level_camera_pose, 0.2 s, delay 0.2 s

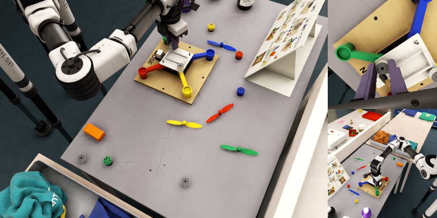R -27 809 710, 0 100 0, 62 0 -78, 21. Base. Camera 896, -6 87 49, 100 7 0
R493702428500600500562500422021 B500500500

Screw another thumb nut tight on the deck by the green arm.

R493702427500600500473500404000
